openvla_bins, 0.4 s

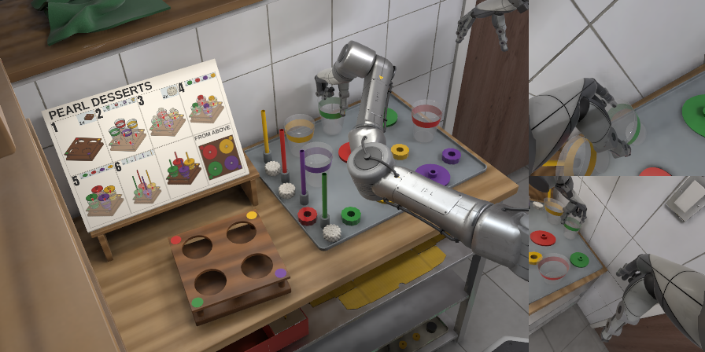R 602 -369 1599, 8 73 68, -80 -36 48, 104, tips 9 -10 133, 25 112 135, 6 113 135, -11 113 131. L 200 -213 1679, 7 73 68, 55 54 -64, 54, tips 10 -1 134, 17 -95 135, 7 -47 75, -11 -43 67. Base. Camera 1112, -8 -73 -68

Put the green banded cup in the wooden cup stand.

128 128 128 128 128 128 255 128 128 128 128 128 128 128 128 128 128 128 128 121 91 70 128 129 129 96 128 128 128 128 129 128 128 128 125 128 127 125 128 128 128
